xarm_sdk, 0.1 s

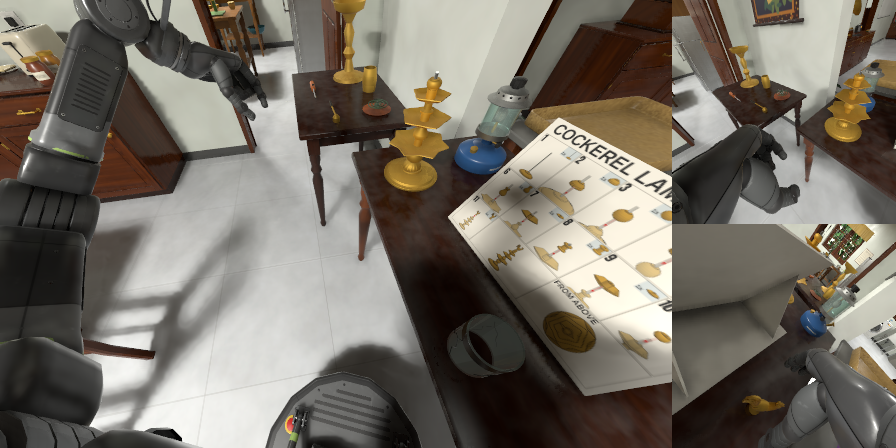R 526 -558 117, 0 0 -100, 72 69 0, 96, tips 15 -11 123, 21 105 124, 4 106 125, -12 107 122, -28 104 102. L 613 292 294, -3 -50 -87, -100 7 0, 24, tips 15 -19 125, 15 -74 126, 6 -43 74, -10 -41 66, -21 -39 59. Base. Camera 167 17 502, 61 16 -78, 21 -98 -4
right.set_servo_cartesian([526.2, -557.9, 117.1, -180.0, -0.1, 133.6])
right.set_gripper_position(850)
right.move_thumb(14.8, -11.5, 123.0)
right.move_index(20.6, 105.0, 124.3)
right.move_middle(4.2, 106.2, 125.2)
right.move_ring(-12.5, 106.6, 121.6)
right.move_little(-28.4, 104.2, 102.3)
left.set_servo_cartesian([612.9, 292.4, 293.9, 179.9, -29.8, -93.8])
left.set_gripper_position(216)
left.move_thumb(15.0, -19.2, 124.5)
left.move_index(15.5, -74.0, 125.7)
left.move_middle(6.2, -43.1, 73.8)
left.move_ring(-9.9, -40.6, 65.5)
left.move_little(-21.4, -39.1, 59.3)
base.move(0.0, 0.0, 0.0)

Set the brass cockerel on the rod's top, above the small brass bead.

right.set_servo_cartesian([523.0, -559.6, 110.3, -180.2, 0.0, 138.1])
right.set_gripper_position(701)
right.move_thumb(14.8, 3.6, 124.1)
right.move_index(20.6, 91.9, 125.5)
right.move_middle(4.2, 96.1, 125.2)
right.move_ring(-12.5, 96.4, 121.6)
right.move_little(-27.4, 97.6, 105.9)
left.set_gripper_position(217)
left.move_thumb(14.9, -19.3, 124.5)
left.move_index(15.4, -73.4, 125.6)
left.move_middle(6.7, -44.0, 73.1)
left.move_ring(-9.9, -40.6, 65.6)
left.move_little(-21.2, -39.2, 58.7)
base.move(0.0, -0.1, 0.0)
